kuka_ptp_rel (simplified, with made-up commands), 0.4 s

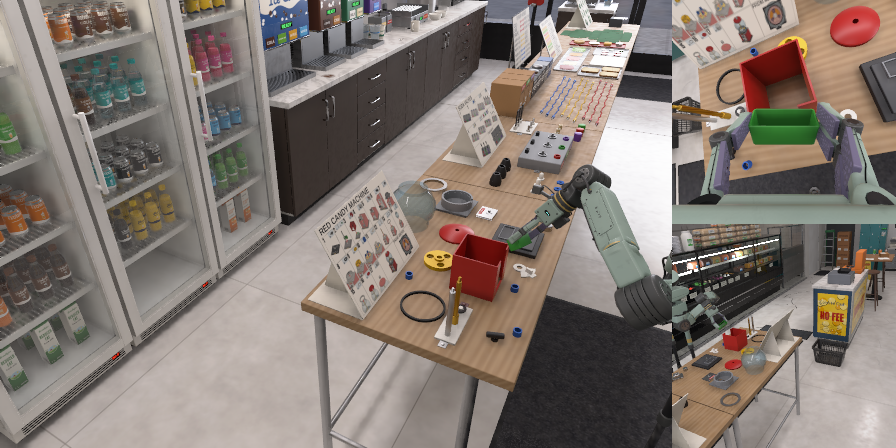R joints -73 112 52 127 83 92 -42, 651 18 197, 58 8 -81, -25 -93 -26, 79. Torso joints 567. Base. Camera 503 1302 998, 43 -73 -53, -87 -49 -3

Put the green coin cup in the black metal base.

PTP_REL {A1 15.49, A2 0.23, A3 4.64, A4 3.30, A5 15.58, A6 1.53, A7 -21.19}
GRIP(67.7)
